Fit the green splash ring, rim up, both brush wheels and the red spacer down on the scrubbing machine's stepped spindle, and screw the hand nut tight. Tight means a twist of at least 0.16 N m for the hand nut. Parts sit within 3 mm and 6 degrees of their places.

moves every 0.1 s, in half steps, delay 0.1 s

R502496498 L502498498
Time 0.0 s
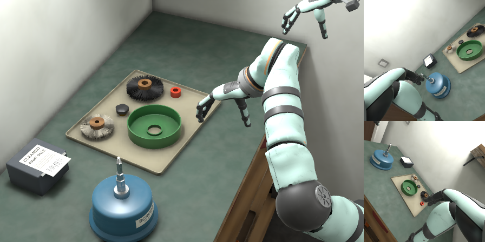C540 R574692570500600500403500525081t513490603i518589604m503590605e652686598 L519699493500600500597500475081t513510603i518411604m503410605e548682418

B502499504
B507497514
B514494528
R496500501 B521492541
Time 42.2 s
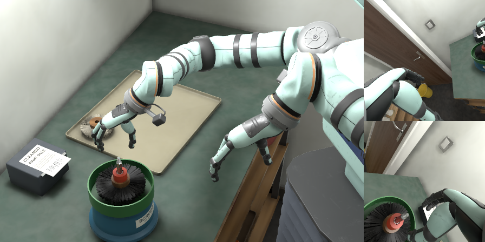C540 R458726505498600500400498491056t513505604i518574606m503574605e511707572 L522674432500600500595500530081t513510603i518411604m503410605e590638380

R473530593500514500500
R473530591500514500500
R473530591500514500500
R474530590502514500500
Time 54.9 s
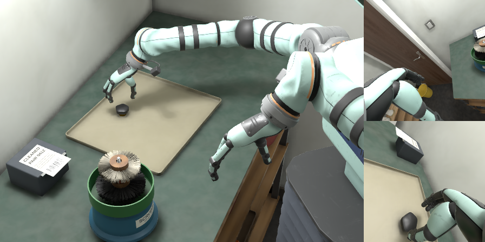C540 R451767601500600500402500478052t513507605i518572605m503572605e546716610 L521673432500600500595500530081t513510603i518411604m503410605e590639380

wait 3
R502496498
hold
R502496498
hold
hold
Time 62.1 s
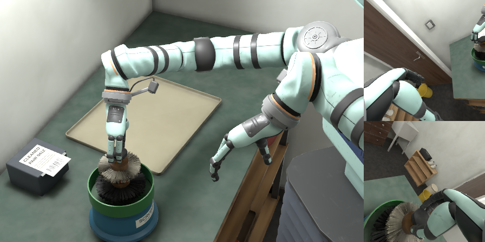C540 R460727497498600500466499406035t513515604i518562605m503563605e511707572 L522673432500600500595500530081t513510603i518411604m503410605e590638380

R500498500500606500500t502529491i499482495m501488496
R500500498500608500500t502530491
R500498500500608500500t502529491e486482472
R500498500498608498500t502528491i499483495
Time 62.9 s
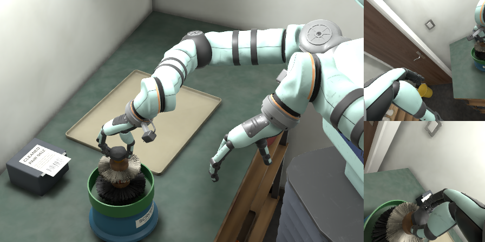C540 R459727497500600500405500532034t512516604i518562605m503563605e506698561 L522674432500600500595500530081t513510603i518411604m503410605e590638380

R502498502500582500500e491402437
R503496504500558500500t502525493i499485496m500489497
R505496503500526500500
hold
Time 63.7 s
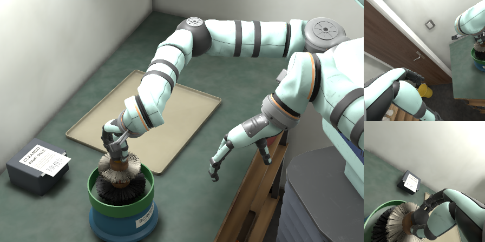C540 R459727497499600500435499576034t513515604i518562605m503563605e504681548 L522674432500600500595500530081t513510603i518411604m503410605e590638380

R504498501500496498500t500499500i500501500m500501500e499494496
R504498501500490498500t500499500i500501500m500501500e501494504
R504498501500468500500t500498500i500502500m500502500
R504498499500442500500t499498500i500502500m500503500
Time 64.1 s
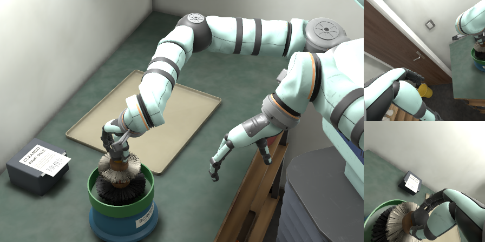C540 R459727497500600500430500571039t513513605i518565606m503565606e504678549 L522673432500600500595500530081t513510603i518411604m503410605e590638380

R504498499500418498500t500494499i500506499m500505499e505558566
R504498501498402498500t500496500i499505500
R503496504498396500500t500498500i499503500m501502500
R503496504498394500500i499500500m501500500
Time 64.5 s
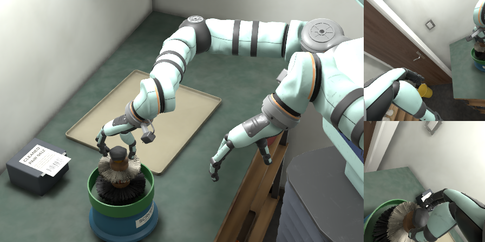C540 R460727497501600501401501514049t513509604i518570605m503570605e505688562 L522673432500600500595500530081t513510603i518411604m503410605e590638380

R505498503498394500500t500501500i500499500
R503498504498394500500m500499500
R502496502498394500500
R502496502498394498500
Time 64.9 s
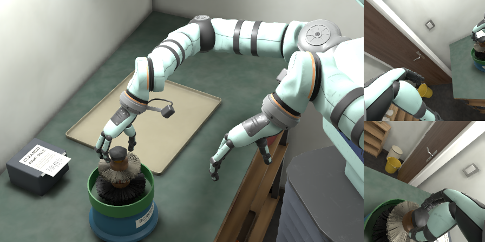C540 R460727497500600502422501438048t512509604i518570605m504569605e510696576 L522673432500600500595500530081t513510603i518411604m503410605e590638380

R500496502498394498500
R500496502498396498500t500503500i500497500m500497500e488522457
R502496500498410498500t500505500i500495500m500495500
R504498499498430498500t500505500i500495500m500495500
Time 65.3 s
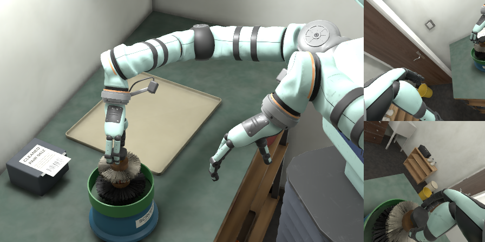C540 R460727498500600501490501401045t513511604i518568605m504568605e510700573 L522674432500600500595500530081t513510603i518411604m503410605e590638380

R504496499500458500500t500504500i500495500m500495500
Rt500504500i501500500m500499500
Rt500507499i500496499m500498499
R504496501500506500500t501521495i500487497m500494498
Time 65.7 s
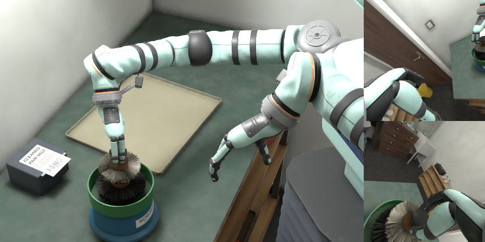C540 R460727498500600500516500401039t513513605i518565605m503564606e507700566 L522674432500600500595500530081t513510603i518411604m503410605e590638380

R502496500500530500500t503533489i499478494m500488496
R502496500500558500500
R502496500500582500500t502526492i499483496m501490497
R502496498500600500500t503529490i499481495m501489497
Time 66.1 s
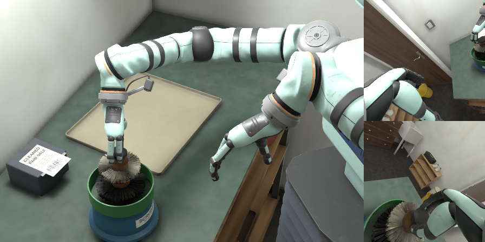C540 R460727498500600501484501401034t513516604i518563605m503563605e509700571 L522673432500600500595500530081t513510603i518411604m503410605e590638380

R502496498500606502500t503533488i498479494m501488496
R502498498500608502500
R502498498500608500500t503532488e489478479
R500498500500608500500t503530490i499480495m500489497
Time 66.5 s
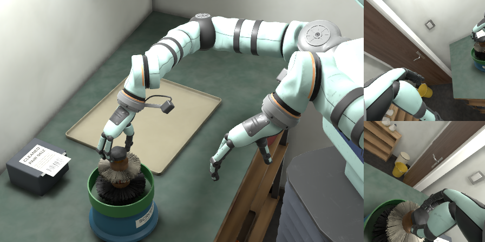C540 R460727497500600501418501443034t513516604i518563605m503564605e510695577 L522673432500600500595500530081t513510603i518411604m503410605e590638380

R500498500500608502500
R500498500500608502500t503528491i500482495m501490497
R500498500500608500500t502527492i500482496
R500498502502606500500t502526492i499483496
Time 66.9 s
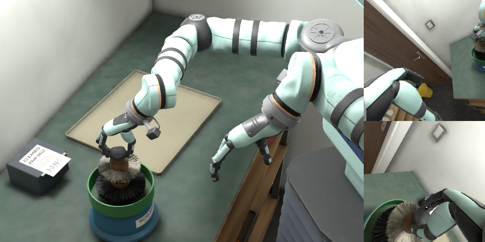C540 R460727497500600499402500522034t513516604i518563605m503564605e506689566 L522673432500600500595500530081t513510603i518411604m503410605e590638380

R500496502504590499500m500491498
R500496502502572500500t502520495i499488497m500493498
R502496502500540500500t501507499i500496499m500498499e500464456
Rt501500500i501500500m501500500
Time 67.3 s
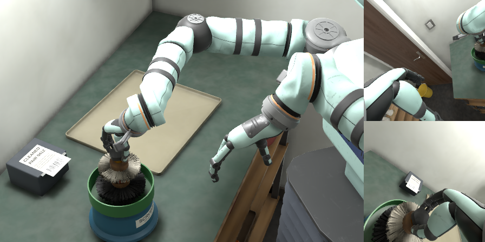C540 R459727497500600500433500575035t512516604i518563605m503564605e504679550 L522674432500600500595500530081t513510603i518411604m503410605e590638380

R503496504502498500500t501499500i500501500m500501500e501490494
R502496502500490500500t501499500i500502500m500501500e500496502
R502498500500468500500t500499500i500502500m500502500e499510522
R504498499500444500500t500494500i500505500m500505500
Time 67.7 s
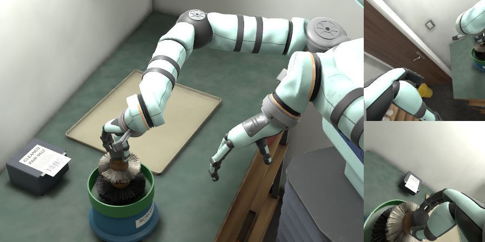C540 R459727497500600500430500571040t512513604i519565605m504566605e504676548 L522673432500600500595500530081t513510603i518411604m503410605e590638380

R504498501500418498500i499504500m500505500e504552574
R505498503500402498500t501497500i499502500
R503498506498396500500m500500501
R505498503498394500500t500501500m500499500
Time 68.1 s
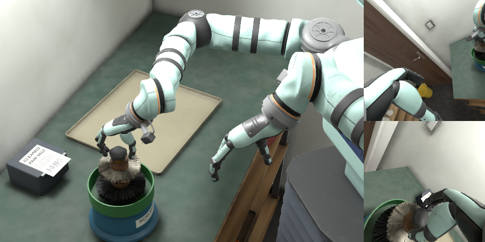C540 R460727497501600501401500514049t513508604i518569605m504571605e505684562 L522673432500600500595500530081t513510603i518411604m503410605e590638380

R504496501498392500500t500501500
R502496502498392498500
R502498502498394498500
R502498502498394498500
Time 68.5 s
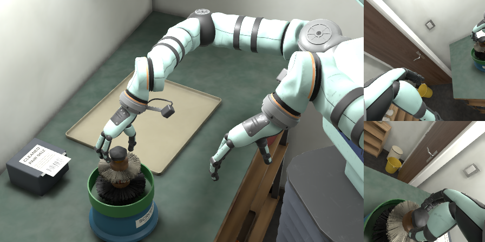C540 R460727497500600502422501437047t513509604i518569605m504569605e510692577 L522673432500600500595500530081t513510603i518411604m503410605e590638380

R500496502498394498500
R502496502496398499500t500503500i500497500m500497500
R504498499496410499500t500505500i500495500m500495500
R502496500498430500500t500505500i500495500m500495500
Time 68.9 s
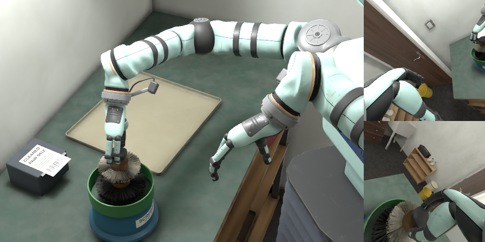C540 R460727498500600500489500401044t513511604i518567605m504568605e510697574 L522673432500600500595500530081t513510603i518411604m503410605e590638380

R502496500500458500500t500505500i500495500m500495500
R504496499502484500500t500504500i500501500m500501500
Rt500507499i500496499m500498499
R504496501500506500500t501521495i499487497m500494498
